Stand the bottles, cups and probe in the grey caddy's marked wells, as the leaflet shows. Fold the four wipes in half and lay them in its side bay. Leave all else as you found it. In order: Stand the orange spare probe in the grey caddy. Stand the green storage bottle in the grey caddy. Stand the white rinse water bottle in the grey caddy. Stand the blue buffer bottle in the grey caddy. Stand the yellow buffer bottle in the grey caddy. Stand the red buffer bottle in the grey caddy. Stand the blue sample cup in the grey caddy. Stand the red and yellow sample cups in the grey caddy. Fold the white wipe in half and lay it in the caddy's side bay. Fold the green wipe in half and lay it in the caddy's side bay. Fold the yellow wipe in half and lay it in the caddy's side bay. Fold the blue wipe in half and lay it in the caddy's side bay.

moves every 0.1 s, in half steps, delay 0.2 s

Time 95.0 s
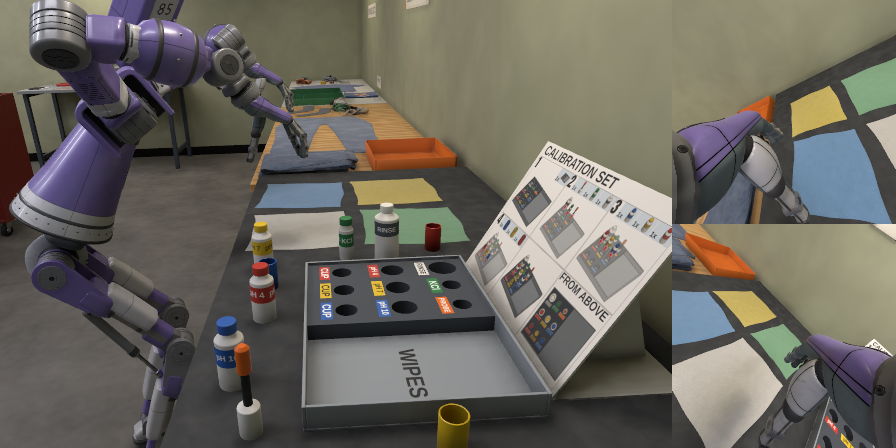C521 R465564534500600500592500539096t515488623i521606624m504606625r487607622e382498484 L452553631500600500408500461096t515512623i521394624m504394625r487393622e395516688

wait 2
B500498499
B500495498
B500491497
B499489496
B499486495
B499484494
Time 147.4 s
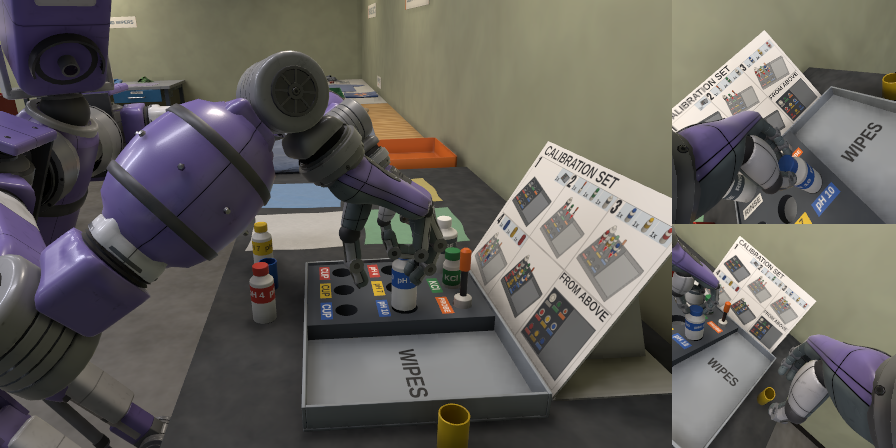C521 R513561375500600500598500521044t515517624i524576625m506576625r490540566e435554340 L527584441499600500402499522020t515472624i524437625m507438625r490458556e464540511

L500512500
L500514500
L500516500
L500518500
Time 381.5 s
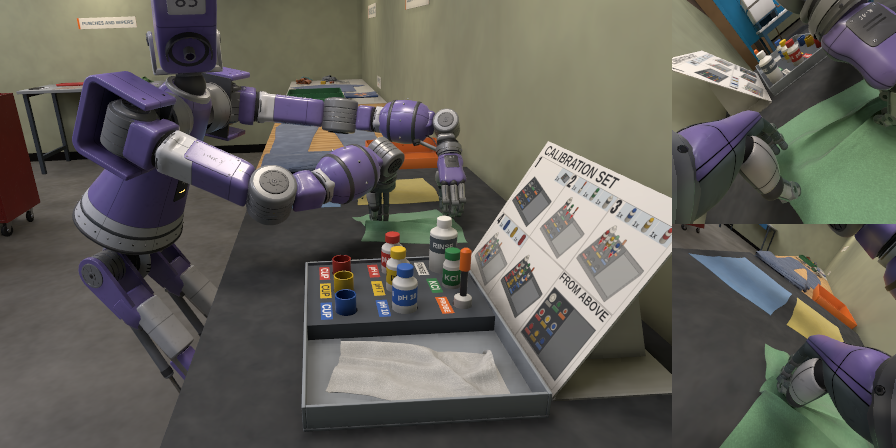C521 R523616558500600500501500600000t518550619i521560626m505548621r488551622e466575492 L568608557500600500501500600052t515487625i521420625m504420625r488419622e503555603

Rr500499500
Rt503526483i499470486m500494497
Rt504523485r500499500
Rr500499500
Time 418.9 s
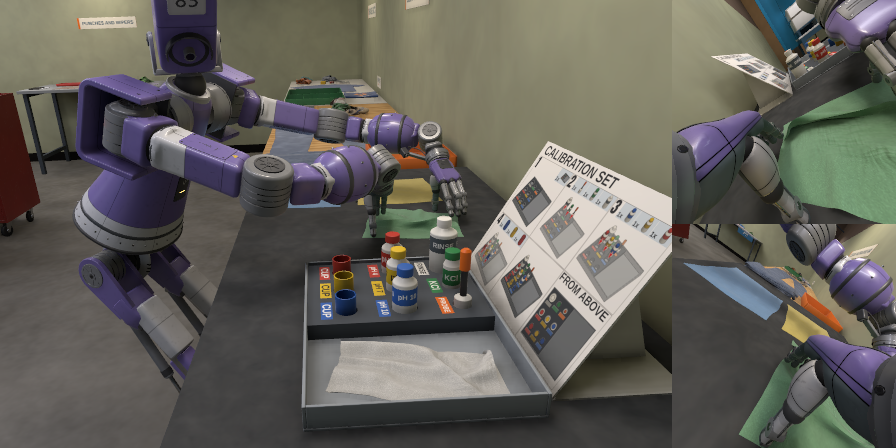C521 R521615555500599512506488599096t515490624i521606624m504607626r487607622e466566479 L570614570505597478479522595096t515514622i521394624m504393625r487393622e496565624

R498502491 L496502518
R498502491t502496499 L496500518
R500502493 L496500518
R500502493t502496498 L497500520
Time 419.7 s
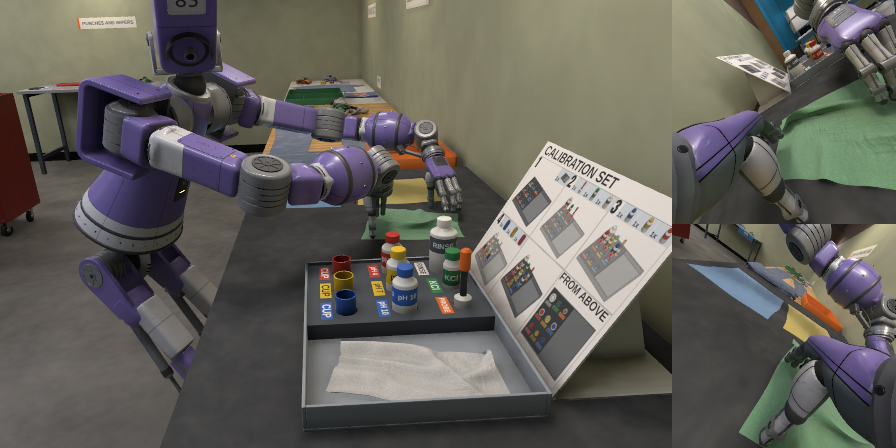C521 R521615553500599512506488599096t516490623i521606624m504607626r487607622e466566477 L568613578505597478479522595096t515512623i521394624m504393625r487393622e494565629

L501502502
Rt502499500
L500500500
Rt501501500
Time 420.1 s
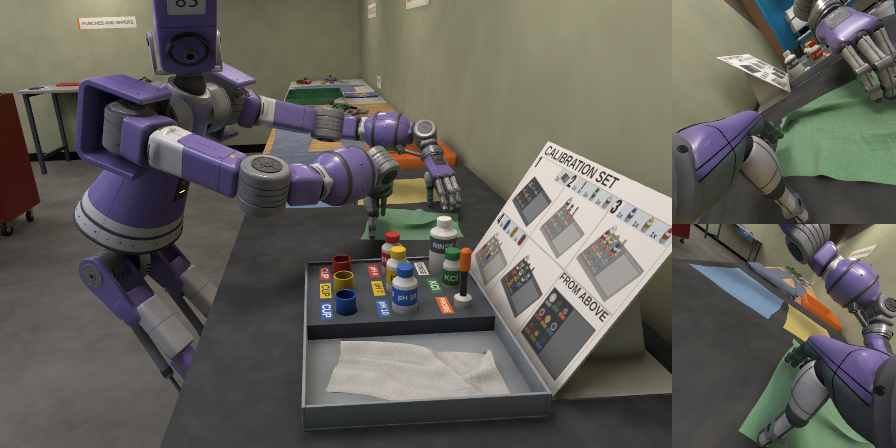C521 R521615552500599512506488599096t517488622i521606624m504607626r487607622e466566476 L568614579505597478479522595096t515512623i521394624m504393625r487393622e493565629

Rt499501500
Rt499502500
Rt501502500
Rt501503500
Rt502504500
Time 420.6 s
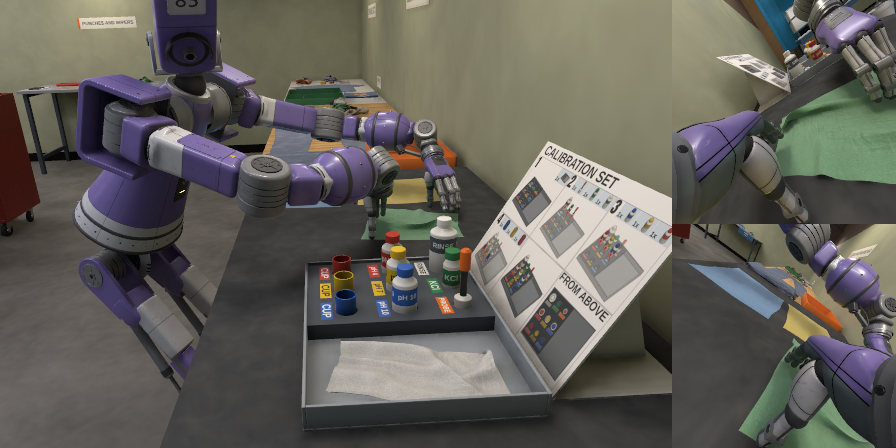C521 R521615552500599512506488599096t517488622i521606624m504607626r487607622e465566476 L568613579505597478479522595096t515512623i521394624m504393625r487393622e493565629

hold
Rt501503501
Lt499500500
hold
Rt500502501
hold
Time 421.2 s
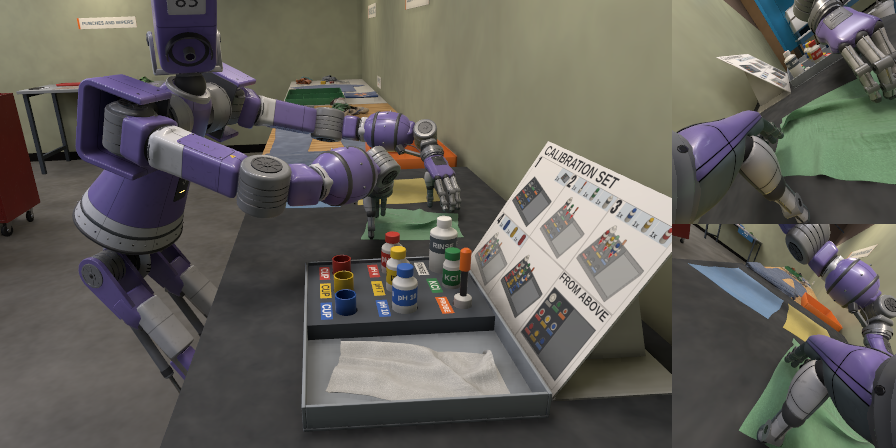C521 R521615552500599512506488599096t519491623i521606624m504607626r487607622e465566476 L568613579505597478479522595096t515512623i521394624m504393625r487393622e493565629

R500502500t499502500
Rt499501500
hold
Rt498501500
Lt500500499
hold
Rt498501500
R500502500502498499500 Lt500500501
hold
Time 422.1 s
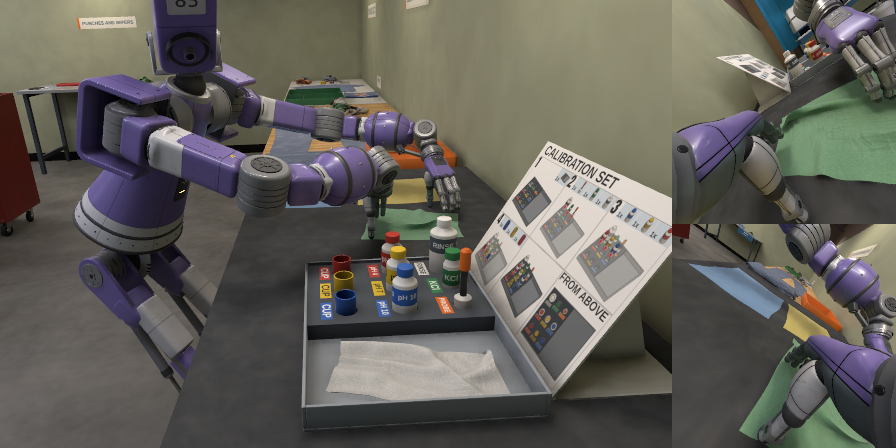C521 R521615552500599512507488599096t518491622i521606624m504607626r487607622e465566476 L568613579505597478479522595096t515512622i521394624m504393625r487393622e493565629

Rt497501500 L500498500t500487502i500508501m500505500r500504500
L500492500t500483502i500514501m500510500r500510500e501488504
L500482500t500485501i500514501m500512500r500512500
Rt497501500 L500476497t500489500i500512500m500512500r500512500
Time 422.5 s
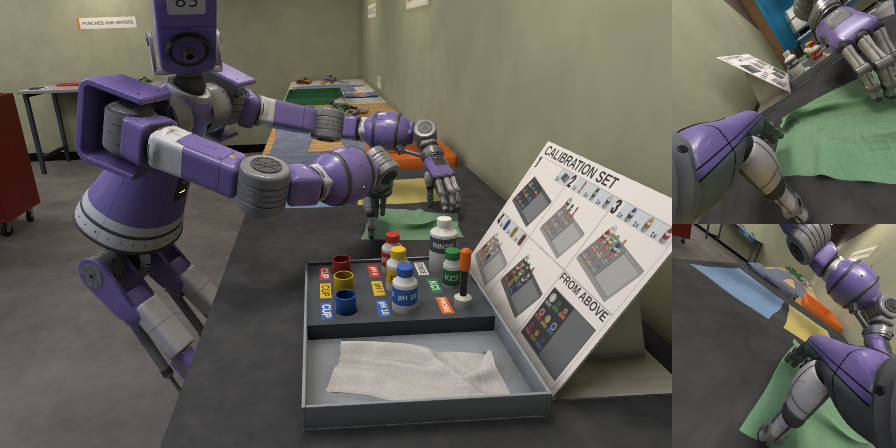C521 R521615552500599512506488599096t518491622i521606624m504607626r487607622e465566476 L568613579505597478479522595096t515510624i521397625m504394625r487394622e493565629

Rt497501500 L501478492501502502500t500490500i500512500m500512500r500512500
L502486486506506501500t500495500m500512500r500512500
Rt497501500 L502494479508508501500t500495500i500504500m500506500r500505500
Rt496501500 L502500476508508501500i500502500m500505500r500505500
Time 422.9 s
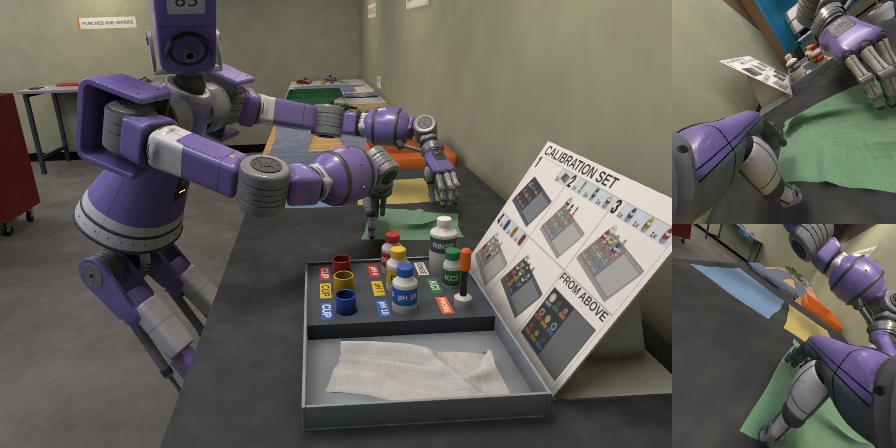C521 R521615552500599512506488599096t517491622i521606624m504607626r487607622e465566476 L568609578504598478479522595064t515491625i521415626m504410625r487410622e494562630

L503502478507508500500t500495500i500504500m500501500
L503502478507508500500t500501500i500501500m500501500r500501500
L502504479508508501500t500501500m500502500r500501500
L501504477508508501500t500501500
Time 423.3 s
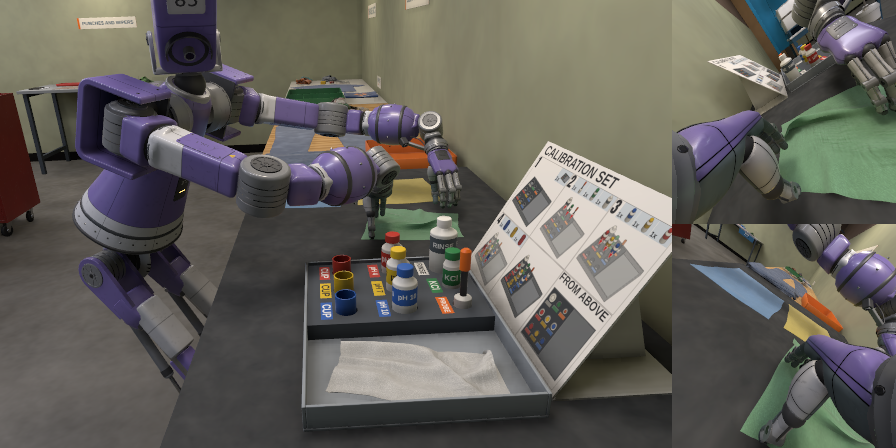C521 R521615552500599512506488599096t517491622i521606624m504607626r487607622e465566476 L568609574503599483484517597054t515487625i521420626m504417625r487417622e496561625

L501504477507508500500
Rt496501500 L503506480507508500500
L503508483506506501500
L502510489
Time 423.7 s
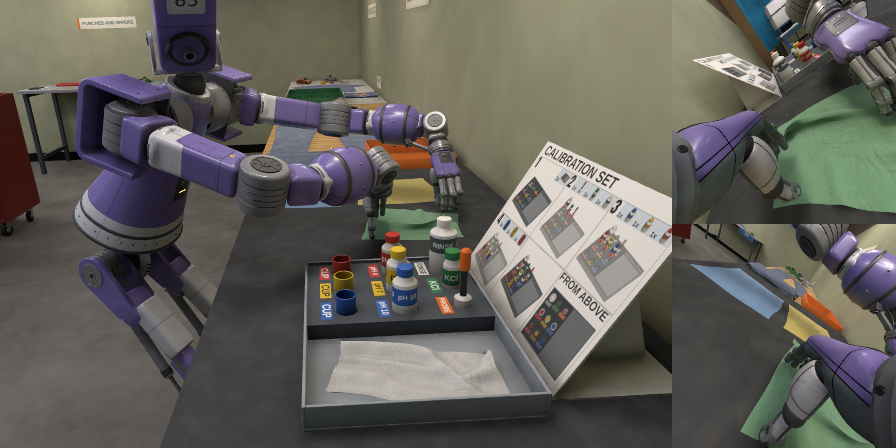C521 R521615552500599512506488599096t516491622i521606624m504607626r487607622e465566476 L568610569502599489490511599052t515487625i521420626m504419625r487419622e499560619

L499514496
L500516500
L502516499
L502514499
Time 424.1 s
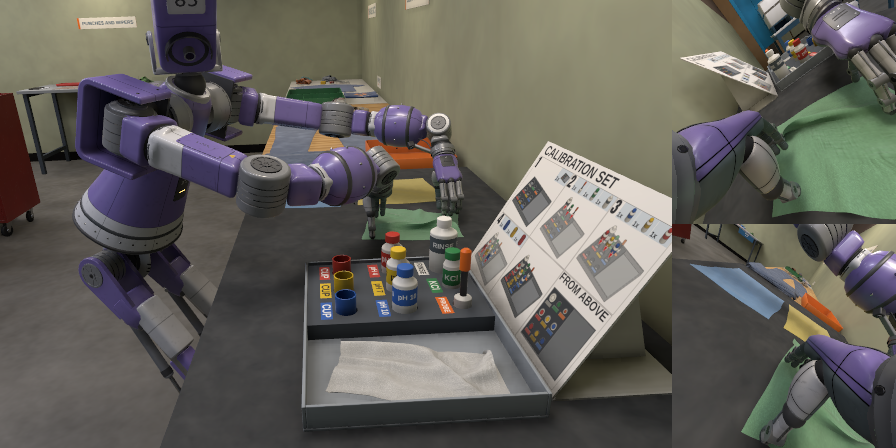C521 R521615552500599512506488599096t515491622i521606624m504607626r487607622e465566476 L568611567501600491493509599052t515487625i521420626m504420625r487419622e500560614

L502512499
L501512502
L500510503
L499506506
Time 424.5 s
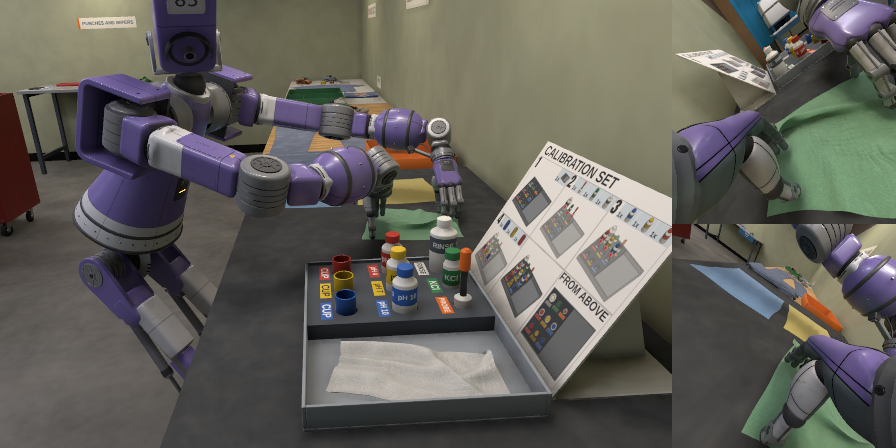C521 R521615552500599512506488599096t515491622i521606624m504607626r487607622e465566476 L569614567501600491493509599052t515487625i521420626m504420625r487419622e500561613

L498506511
Rt498501500 L498506514
L497506517
L497504520t501504500
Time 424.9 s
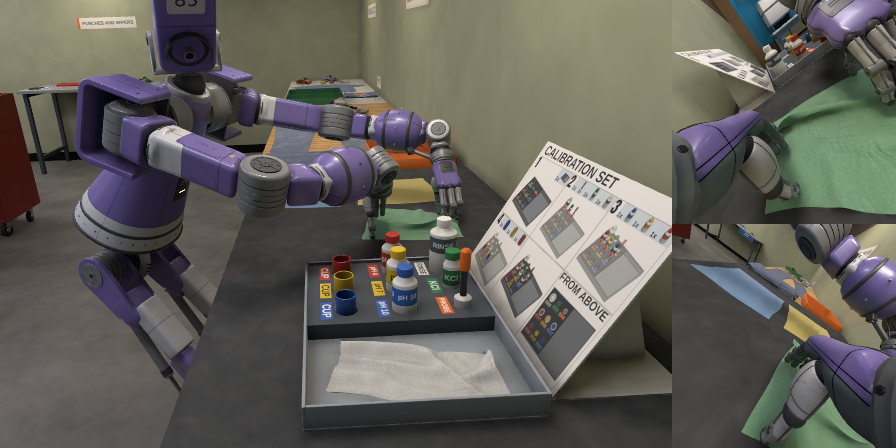C521 R521615552500599512506488599096t515491622i521606624m504607626r487607622e465566476 L568615568501600491493509599050t515485624i521420626m504420625r487419622e500561614

L497504520t501505500
L497504520t501506500
L497504520t501507500
L497504520
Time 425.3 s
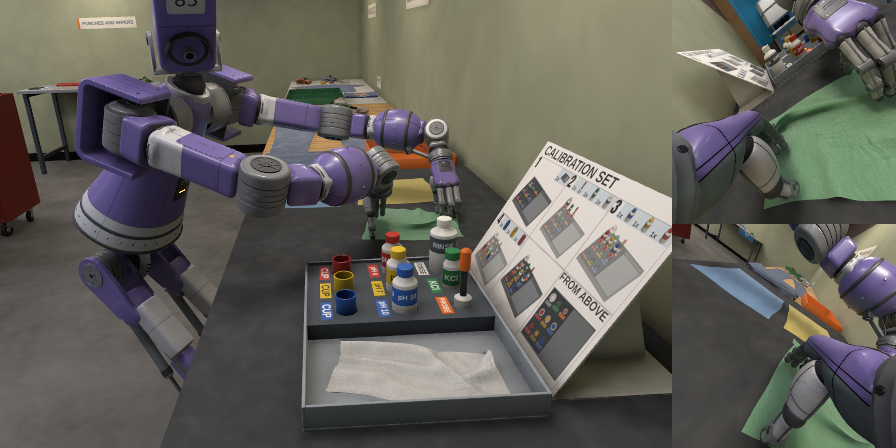C521 R521615552500599512506488599096t515492622i521606624m504607626r487607622e465566476 L568615571501600491493509599048t515483624i521420626m504420625r487419622e499562616

L497504520t500507500
Rt499501500 L497504520
L497504520
L496504518
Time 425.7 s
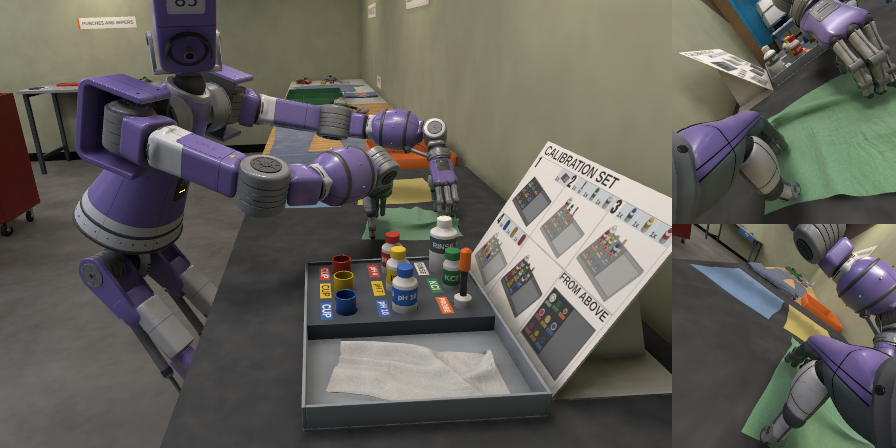C521 R521615552500599512506488599096t515492622i521606624m504607626r487607622e465566476 L567615574501600491493509599051t515486624i521420626m504420625r487419622e498562619

L496504518
L495504521
L497504520t500505501
L497504520
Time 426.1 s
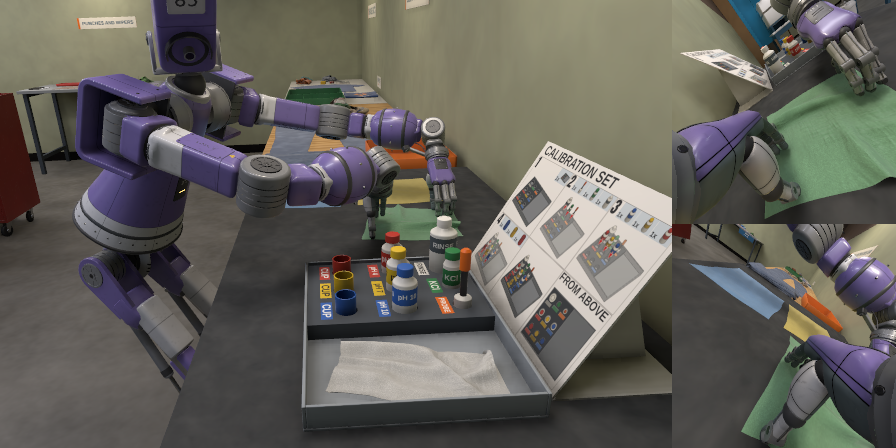C521 R521615552500599512506488599096t515492622i521606624m504607626r487607622e465566476 L567615577501600491493509599052t515487624i521420626m504420625r487419622e497562622

L497504520
L495506521
L497506520t501505500
L497506520
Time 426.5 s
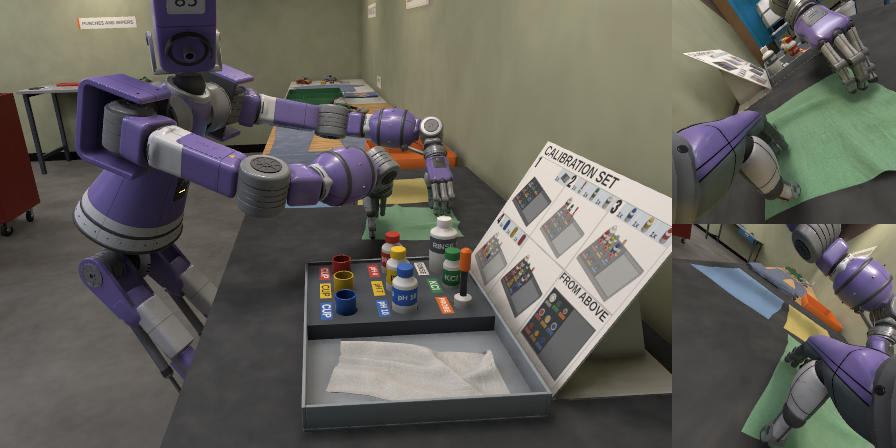C521 R521615552500599512506488599096t515492622i521606624m504607626r487607622e465566476 L566615580501600491493509599051t515486625i521420626m504420625r487419622e496562624

L497506520t501506500
L497506517
L497506512
L497506510
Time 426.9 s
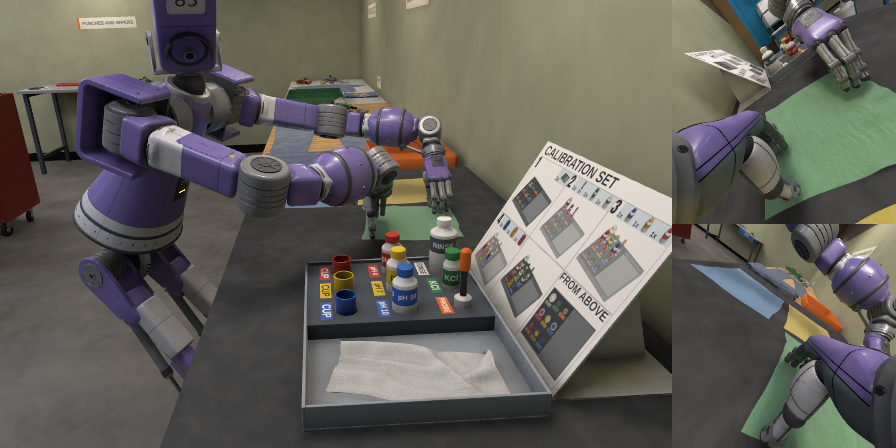C521 R521615552500599512506488599096t515492622i521606624m504607626r487607622e465566476 L565615584501600491493509599051t515486625i521420626m504420625r487419622e496562626

hold
L499506506t501507500
Rt499500500
hold
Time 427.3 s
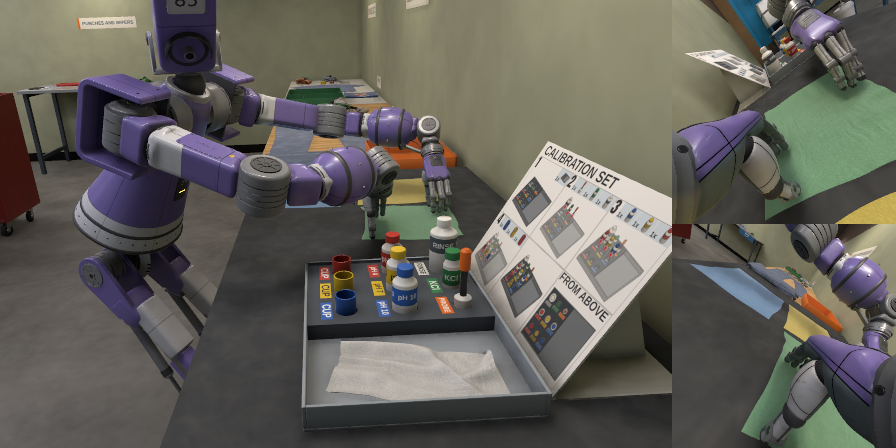C521 R521615552500599512506488599096t515492622i521606624m504607626r487607622e465566476 L565615585501600491493509599051t515486624i521420626m504420625r487419622e495562627

hold
hold
hold
Lt500507500
Rt500501500
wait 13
R501500502t499503502i500499500m500499500r500499500 L500504503t500507500i500499500m500499500
R501494502t499513503i500494501m500494500r500494500 L500498503t500513499i500493500m500494500r500494500
R501484502t499511502i500489501m500488500r500488500 L500492503t500521499i500488500m500488500r500489500e502488506
R501474502t500507501i500485501m500489500r500488500 L498480501t501525497i500484500m500484500r500484500
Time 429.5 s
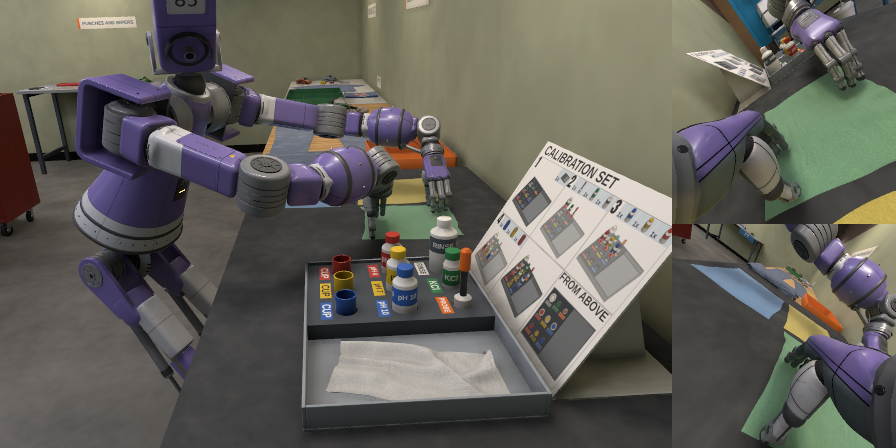C521 R521615552501599512506488599096t516492623i521605624m504606626r487607622e465566476 L565615585501600491492509599052t515487624i521420626m504419625r487419622e495562627

R501468504t500502500i500488500m500489500r500488500 L499472498t500515499i500484500m500483500r500484500
R503476518t500502500i500495500m500495500r500495500 L502474489504502502500i500489499m500485499r500486500
R505488531498498501500i500497500m500495500r500495500 L503482478508506501500t500499500i500492498
R507498537t500502500m500496500 L505492469511508502500m500496500r500495499
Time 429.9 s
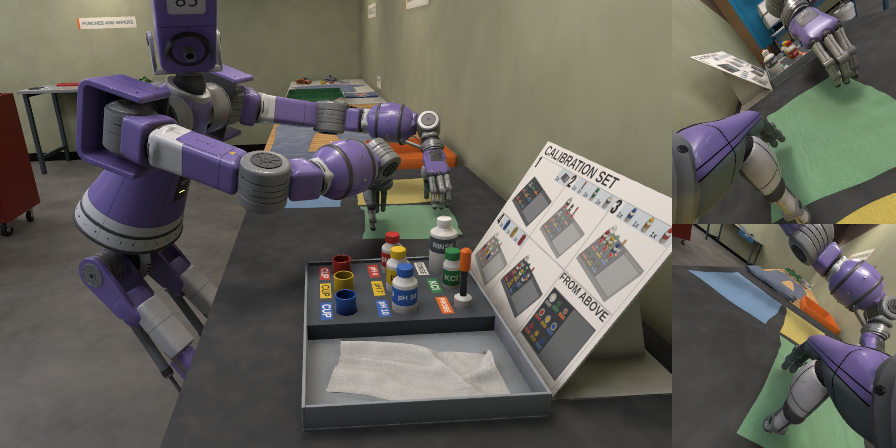C521 R521610553501599512506488599072t515503625i521589625m504592626r487591622e466564476 L565611586501600492492508599096t515514622i521399626m504400626r487400622e495560629

R507500537497498500500t500502500 L505498466513508501500t500499500
R505500536t500507500i500495500 L504500465513508501500r500499500
R506500538497498500500t500499500i501500500 L505502466513508501500
R506502538t500503500i500498500m500498500 L504504472510506500500
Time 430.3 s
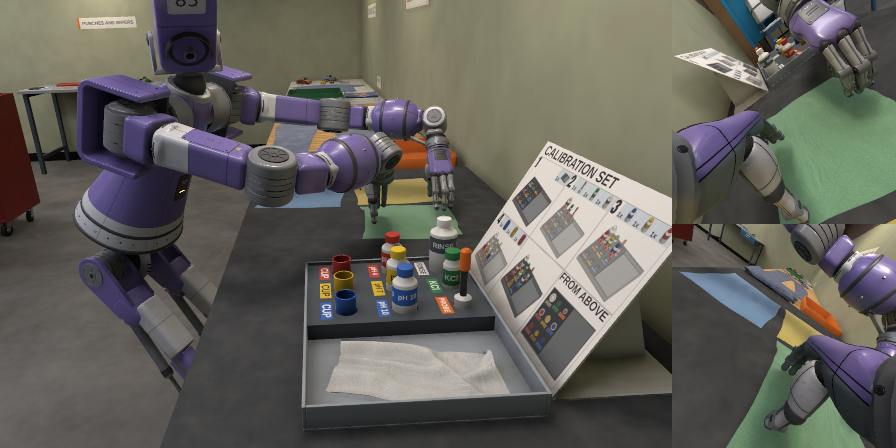C521 R522609560500599511504489599067t515506625i521587625m504587626r487588622e468563482 L566610580500600499498500600096t515512623i521398625m504393625r487393621e498557622

R507502537497498500500t500498500i500502500m499500500e512490536 L501508482507506500500
R507504532e511492532 L500512490
R506504528499498498500i500502500m500501500e507496530 L501516494
R503512518e503504520 L502518499
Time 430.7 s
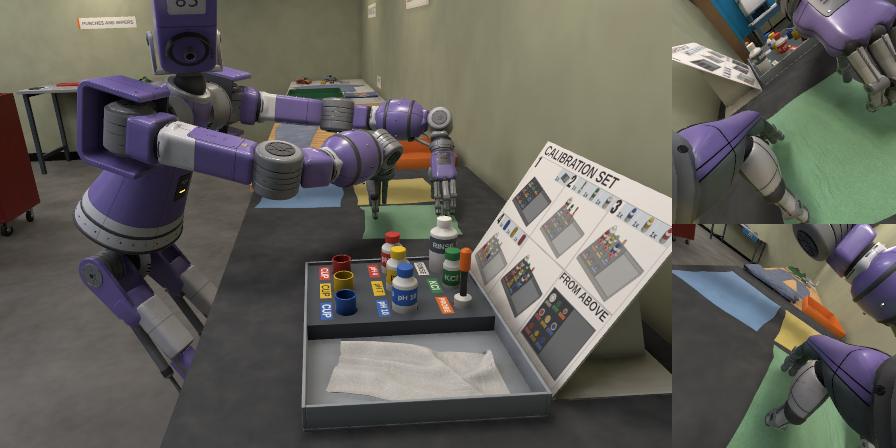C521 R524609567500600509503491600063t515508625i521586625m504586626r487588622e471562489 L566611575500600506503494600096t515512623i521397625m504394625r487393622e500556615

R502516509 L502516499
R500520503 L500514500
R500518500 L500510500
R500516500 L498508501
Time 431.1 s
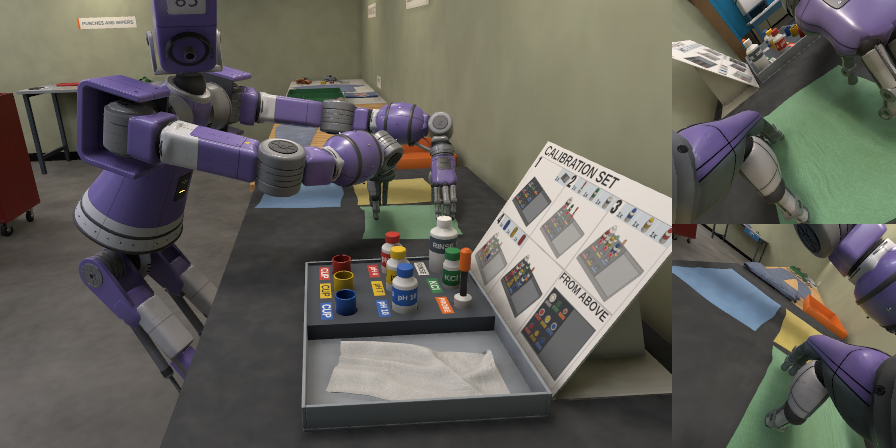C521 R524612571500600509502491600065t515507625i521587625m504587626r487588622e472562494 L567614575500600506503494600096t515512623i521397625m504394625r487393622e501557613

R500512500 L498508501
R500508500 L500508503
R501508502 L499508506
R501508504 L500508510
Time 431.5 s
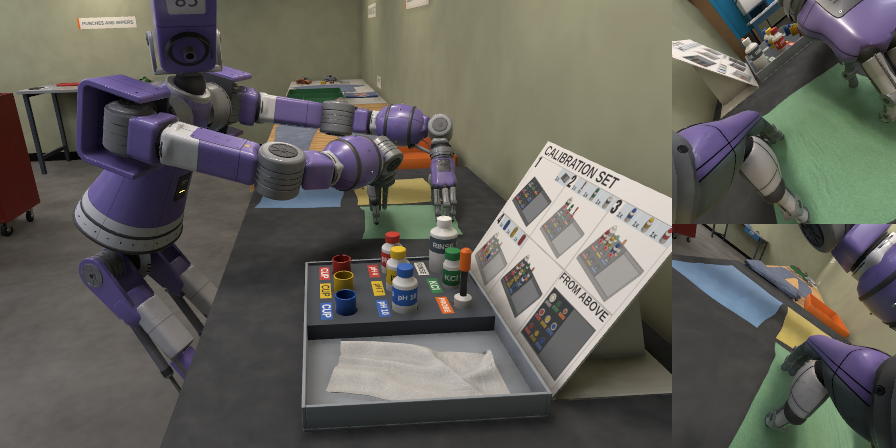C521 R524615571500600509502491600065t515507625i521587625m504587626r487588622e471564495 L566615575500600506502494600096t515512623i521397625m503394625r487393622e500558613

R500506510 L499508513m501501500
R501506512 L501508514
R499506513t500503500 L501506514m501505501
R499506513 L501506514m501507502
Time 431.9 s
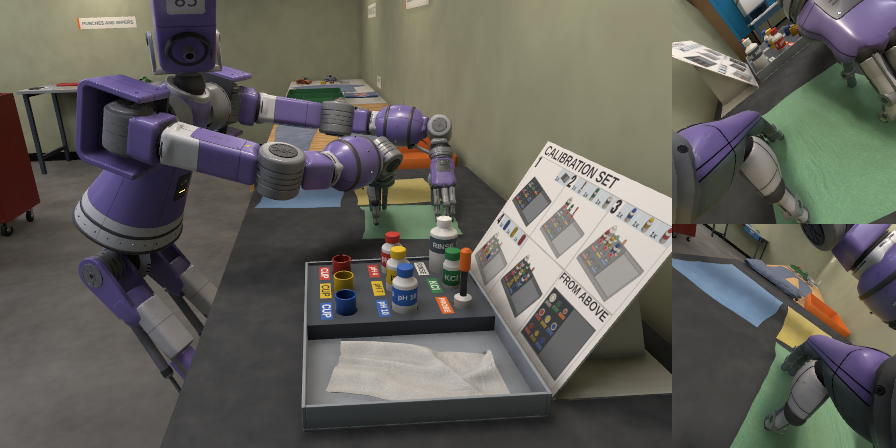C521 R524615572500600509502491600069t515503625i521587625m504587626r487588622e471564496 L566616576500600505503495600096t515512623i521397625m503389624r487393622e500558613

R501504514t500508500 L501506514m501508502
R500504517t500510500 L500506517i500497499m501509502
R500504517t501511500 L500506517m501510502
R499504513t501509500 L501506514i500498499m500511502
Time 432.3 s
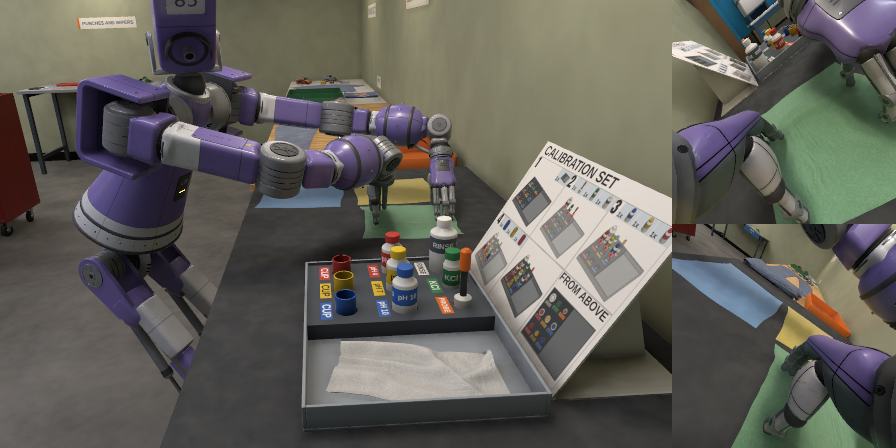C521 R524615574500600508502492600070t515502624i521587625m504587626r487588622e472564498 L566616578500600505503495600096t515512623i521396625m504388624r487393622e500558614

R500504510t501509500 L501506512m500512503
R500504507
R500504507 L502506509m500512502
Lm500512502
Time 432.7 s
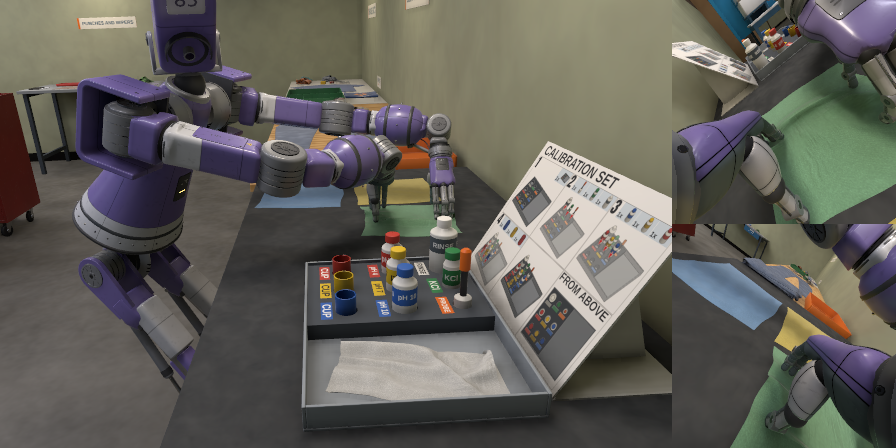C521 R524615576500600508502492600066t515506624i521587625m504587626r487588622e472564500 L566616579500600504503496600096t515512623i521397625m505391625r487393622e500558615

Lm500512502
L500506507
Lm499511502
hold
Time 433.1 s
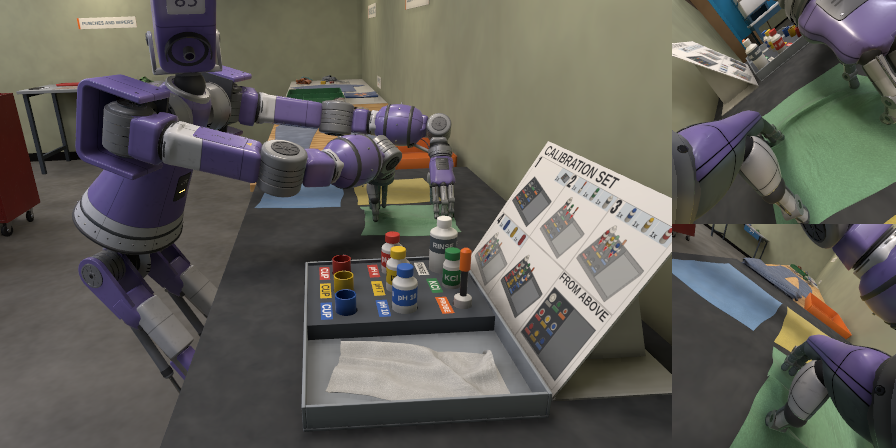C521 R524615576501600508502492600065t515507624i521587625m504587626r487588622e472564500 L567615580500600504503496600096t515512623i521398625m505393625r487393622e500558615

hold
Rt501505501
hold
hold
Lm500509501
hold
hold
Rt501504500 Lm500508501
hold
Lm500507501
hold
hold
Rt500503500 Lm500507501
Lm500506501
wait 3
Lm500506501
hold
Lm500505501
hold
hold
Rt501503500
hold
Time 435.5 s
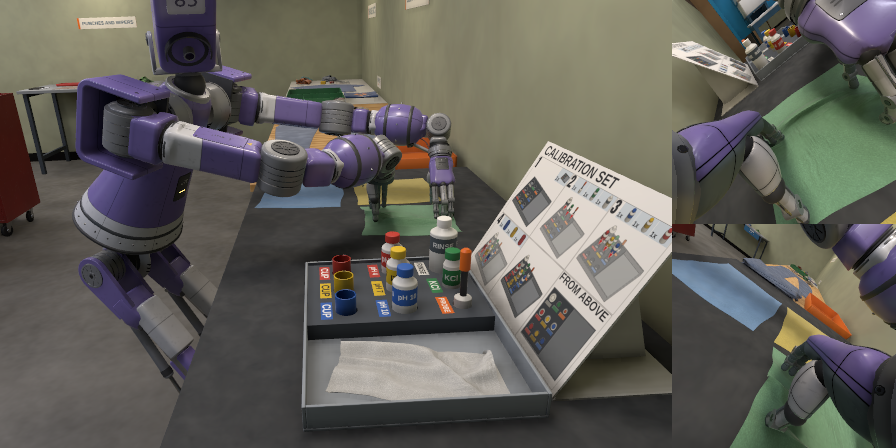C521 R524615577501600508502492600065t515507624i521587625m504587626r487588622e472564500 L566615580500600505503495600096t515512623i521398625m504394625r487393622e500558615

hold
hold
Lm500505502
hold
hold
Rt501502500 Lm500505501
R501504502501500502500
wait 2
L501508504m499504501
hold
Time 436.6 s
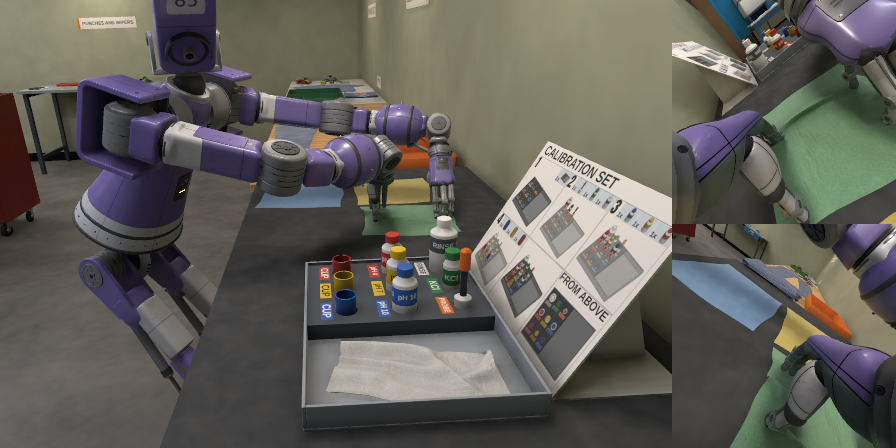C521 R524615577500600509502491600066t515506624i521587625m504587626r487588622e472564501 L566615580500600504503496600096t515512623i521398625m504394625r487393622e500558615

hold
hold
Rt500503500
Lm500504500
hold
R500504500
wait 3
R500500500t501504500 L501500504
R500492500 L501492504m499505502
R500482500t501503500 L501480502
R500472500t500499500 L500470497m500500501
R500470497t500497500 L500470490m501497499
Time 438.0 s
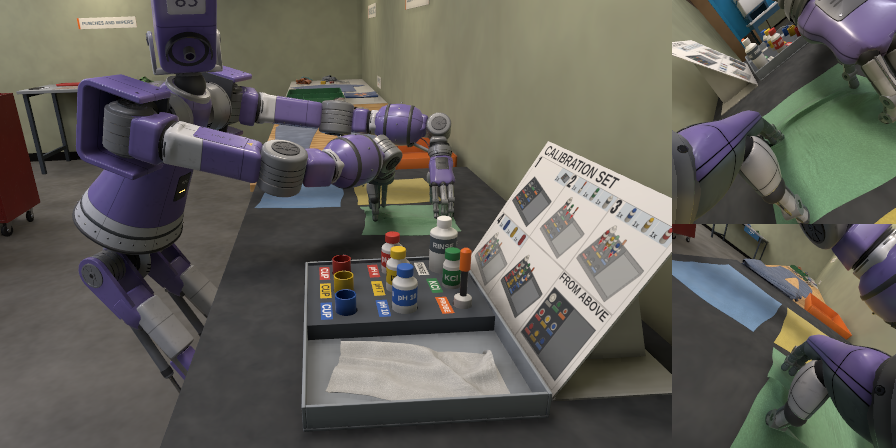C521 R524615577500600509502491600064t515508624i521587625m504587626r487588622e472564500 L566615581500600505503495600096t515512623i521398625m504395625r487393622e500558615

R501472494 L501474484498498501500m501496499
R500478490497500500500 L501484474
R498486484496498501500 L501494467496498501500
R499492481493498500500e502484489 L502500462
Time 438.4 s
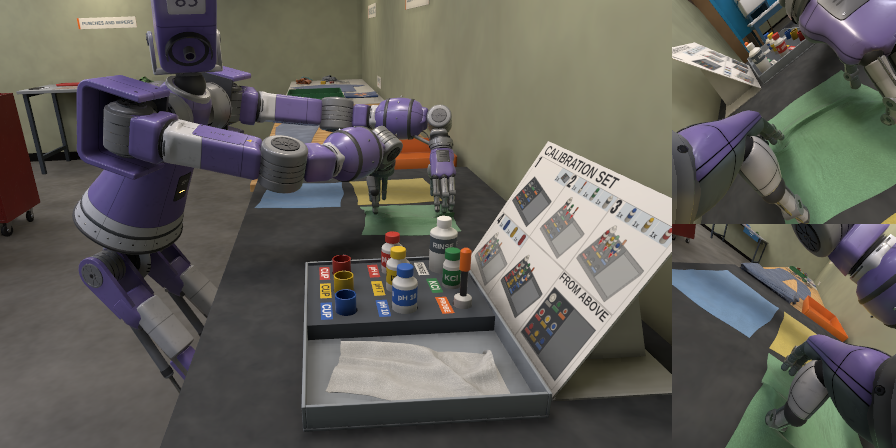C521 R524609576500600509502491600064t515508624i521587625m504587626r487588622e472561499 L567609579500600506502494600096t515512623i521398625m504395626r487393622e500556616

R499494478493500500500e503482488 L502502462496500501500
R497496480494500502500 L502502462494500499500
R497498480494498502500 L501502467494498499500
R497498482 L500502473
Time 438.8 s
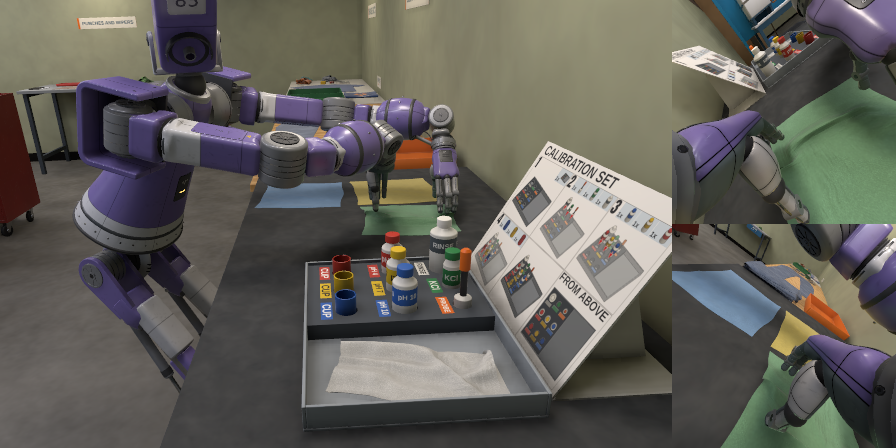C521 R524607573500600505502495600065t515507624i521587625m504587626r487588622e473558496 L567608572499600503502497600096t515512623i521397625m504394626r487393622e501556612

R499498488496500501500 L501500482
R500500493 L500500490
L501500494
hold
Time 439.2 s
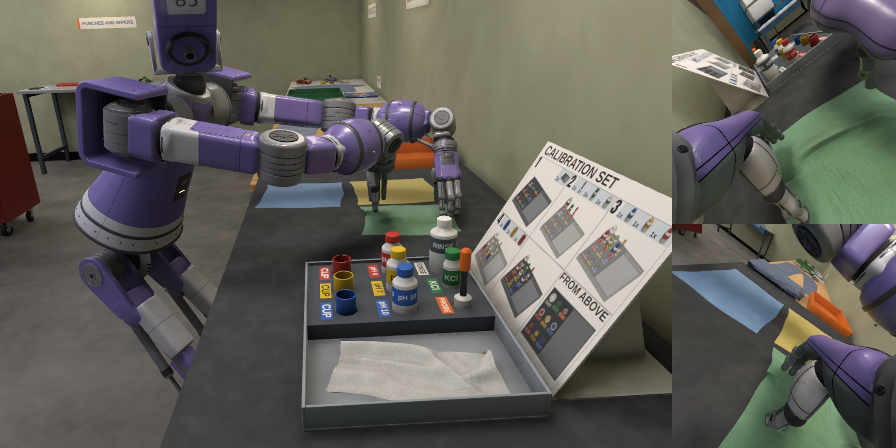C521 R523606569499600501501499600065t515507624i521587625m504587626r487588622e473557494 L567609566499600501501499600096t515512623i521397625m504394626r487393622e501557610

hold
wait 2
Lt500499501i500496499m500506500r500505500
Li501500500m500518501r500512502
Li501517504m499518501r499518503
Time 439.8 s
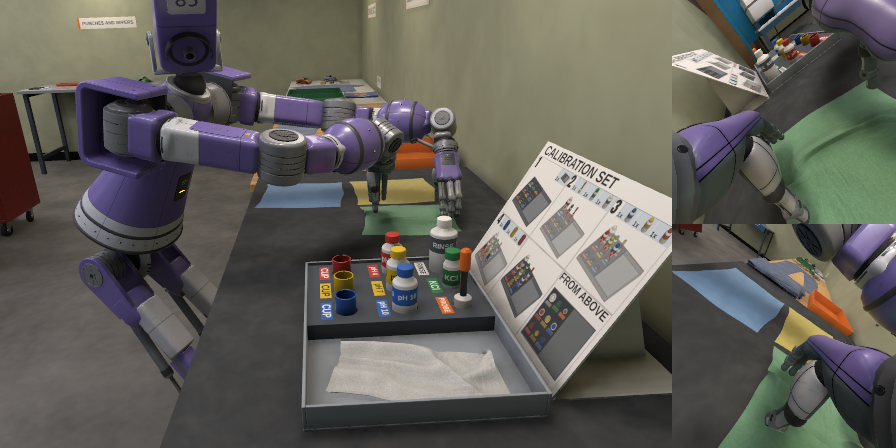C521 R523606568499600501501499600065t515507624i521587625m504587626r487588622e473557494 L567609565499600501501499600096t515512623i521397625m504394626r487393622e501556609

Lm499517500r499518502
Li500517503m500515500r500518500
Li500506500m500514499r501517499
Li500502500m500513499r501514498
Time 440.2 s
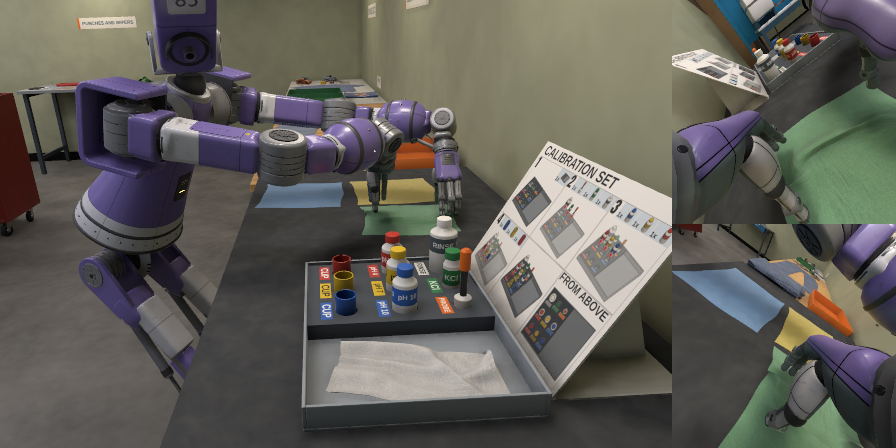C521 R523606568499600501501499600065t515507624i521587625m504587626r487588622e473557494 L567609565499600501501499600088t515511623i522405627m504411627r487408624e501556609

Li499504500r501509498
Li499507500r500504498
Li499505500
Li500503499
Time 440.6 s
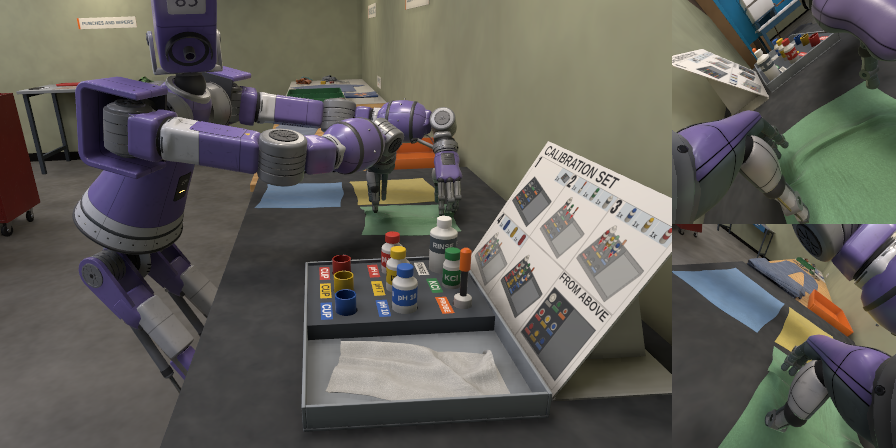C521 R523606568499600501501499600065t515507624i521587625m504587626r487588622e473557494 L567609565499600501501499600074t515511623i522415629m504428626r487428623e501557609

Li500503499
Lt500494501i500482497m500503500r500503500
L502500503498498501500t500489501i500485497m500504500
L506500505498496501500t500486501i500493498r500503500
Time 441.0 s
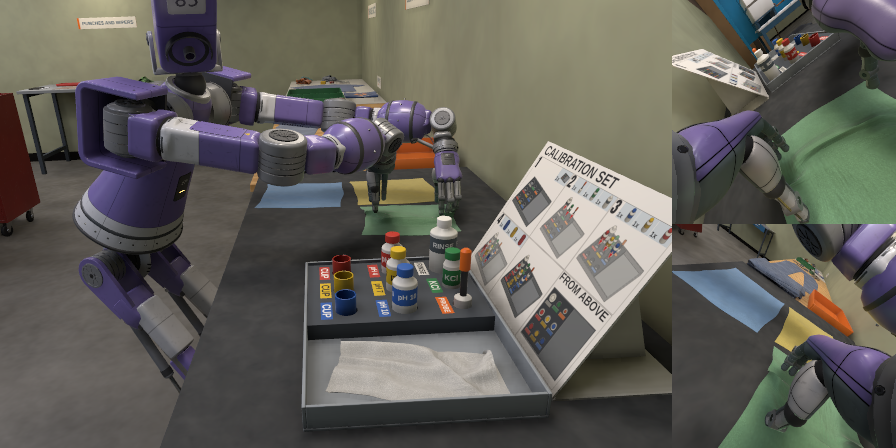C521 R523606568499600501501499600065t515507624i521587625m504587626r487588622e473557494 L567609565499600501501499600069t515511623i521423628m504431625r487431621e501557609

L508500507500494500500t500488500i500507499
L508502507499494498500t500489500i500511500
L509502508500494500500t499489500i500511500
L509502508500494500500t499488500i500512500
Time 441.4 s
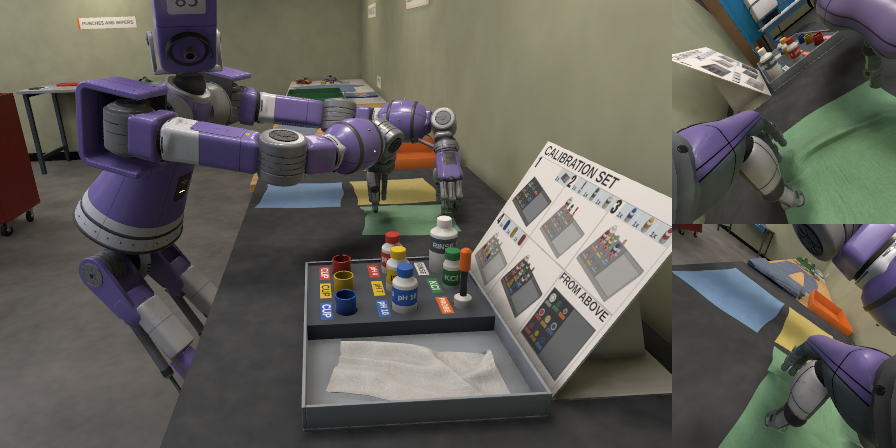C521 R523606568499600501501499600065t515507624i521587625m504587626r487588622e473557494 L568609566499600500498500600055t516495625i521414626m504435625r487434621e502556609

L509500506502494499500t500488500i500512500
R499500498 L509502508502494499500t500487500i500511500
L508502507500494500500t500489500i500506500
L508504507499494498500t500494500i500504500
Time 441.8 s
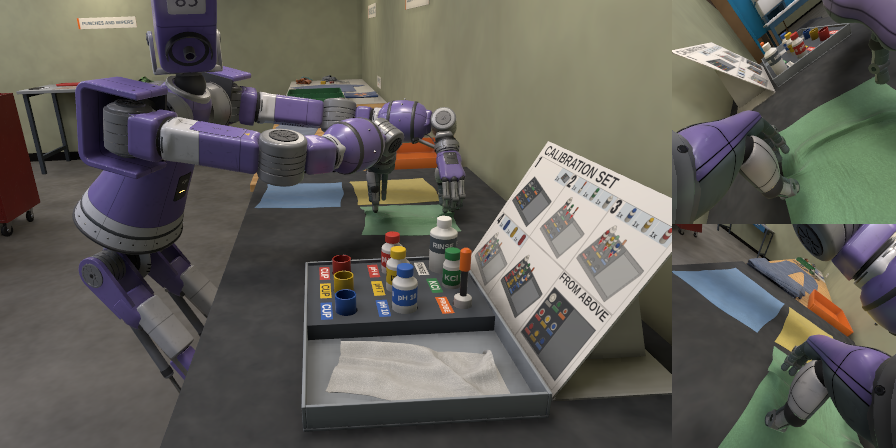C521 R523606568499600501501499600065t515507624i521587625m504587626r487588622e473557494 L570609568500600500493500600034t515481625i521429626m504435625r487434621e502556609

L508506507499494498500t500497499i500503499m500501500
L506508505500496500500t500498500i500501500m501500500
L504510502t500499500
L503510500
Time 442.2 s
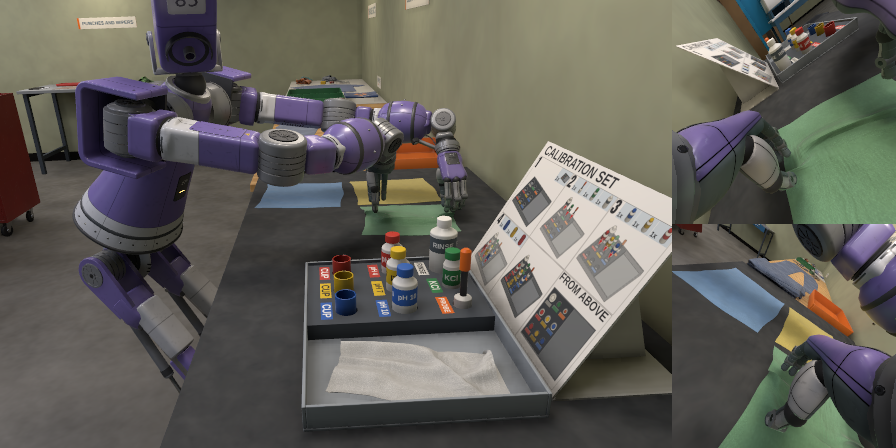C521 R523606568499600501501499600065t515507624i521587625m504587626r487588622e473557494 L572610569500600500489500599022t515473624i521435625m504435625r487434621e501556609

L501510502
L500510500
L499510498
L499512498
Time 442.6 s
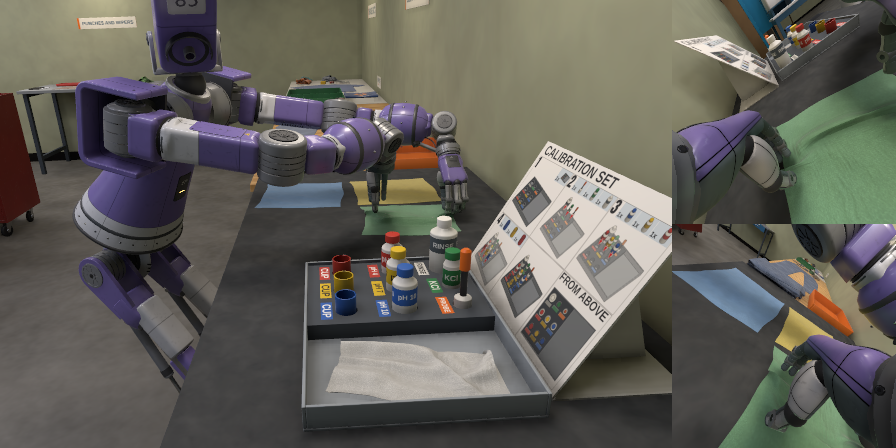C521 R523606568499600501501499600065t515507624i521587625m504587626r487588622e473557494 L572612570500600500489500599022t515472625i521435626m505435625r487434621e502557607

L500512500
L500512500
L500508500
L500506500
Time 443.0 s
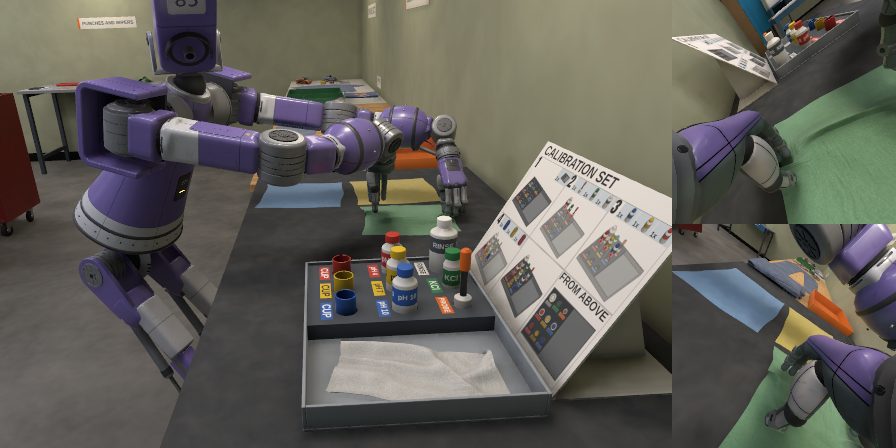C521 R523606568499600501501499600065t515507624i521587625m504587626r487588622e473557494 L572614569500600500489500599022t515472625i521435626m505435625r487434621e502558606

L500506500
hold
hold
hold
